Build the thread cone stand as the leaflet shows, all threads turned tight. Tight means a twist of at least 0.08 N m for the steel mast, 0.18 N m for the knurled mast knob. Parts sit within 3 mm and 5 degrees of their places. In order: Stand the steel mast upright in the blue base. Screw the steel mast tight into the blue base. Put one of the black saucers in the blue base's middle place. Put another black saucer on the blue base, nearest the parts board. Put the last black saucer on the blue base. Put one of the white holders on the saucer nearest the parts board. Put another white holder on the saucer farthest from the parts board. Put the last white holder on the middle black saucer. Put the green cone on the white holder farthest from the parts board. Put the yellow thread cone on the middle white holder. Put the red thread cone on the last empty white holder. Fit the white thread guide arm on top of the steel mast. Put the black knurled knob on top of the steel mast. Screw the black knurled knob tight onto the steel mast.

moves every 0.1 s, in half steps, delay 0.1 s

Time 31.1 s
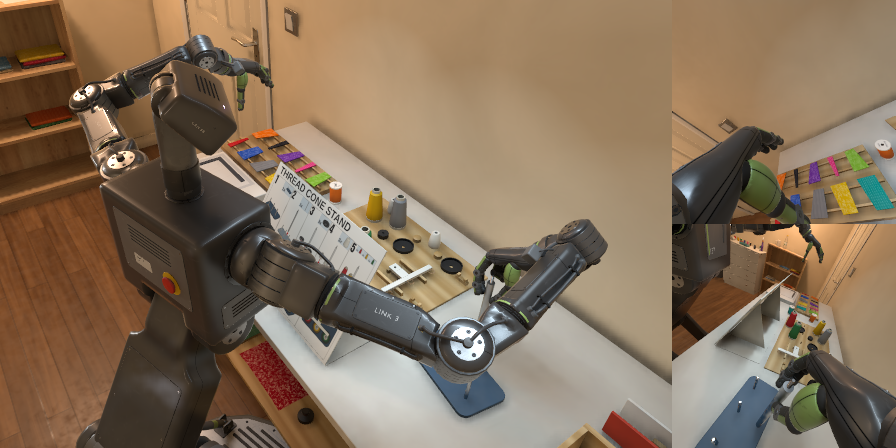C538 R588697449480597485441500581019t515531623i523565625m506565625r490540565l479539559e561674394 L454670614517596520438527426096t515512623i521394624m504394625r487393622l472396602e363656561

R494480494523448480500e499486496
R495484494521456486500e501482496
R497490497513464493500e504474501
R498494499505470497500t500502500i500498500m500499500e506464506
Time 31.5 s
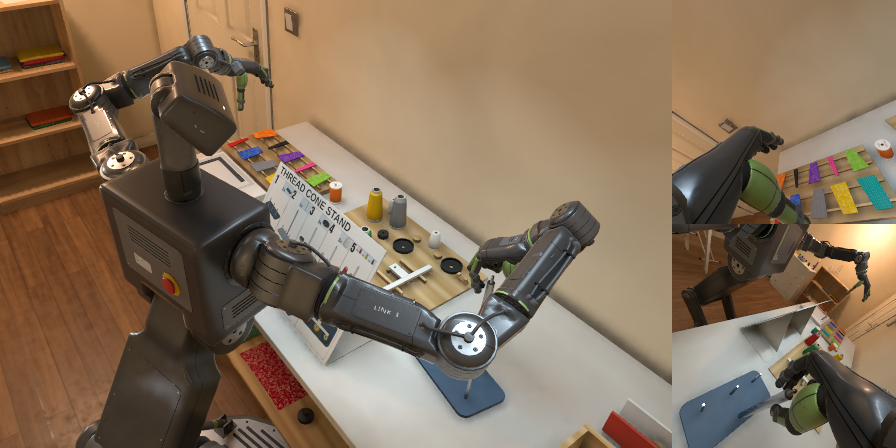C538 R587693449499600498414500552022t515528624i523565626m506565625r490540566l478539560e561670392 L454670614517596520438527426096t515512623i521394624m504394625r487393622l472396602e363656561

R498496499500480500500t500505500i500494500m500495500e505470506
R499498497500492500500t500505500i500494500
R497500497500498500500t500505500i500493499m500495500
Rt500500499i500493500m500495500
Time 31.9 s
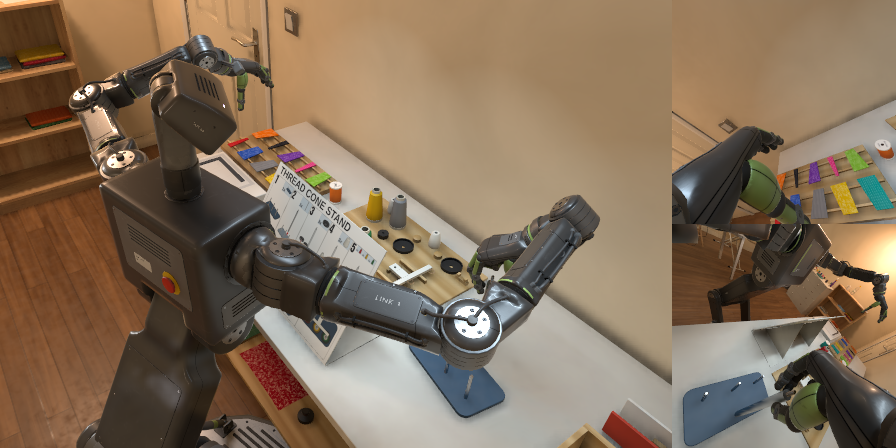C538 R587693449500600500407500538014t515532625i524560626m506561625r490540566l478539560e562664393 L455670614517596520438527426096t515512623i521394624m504394625r487393622l472396602e363656561

Rt500499500m500495500
Ri500494500m500495500
Rt501504499i500497499m500499499l501500499
Rt501512497i499495498m500497498r500500498l501500498
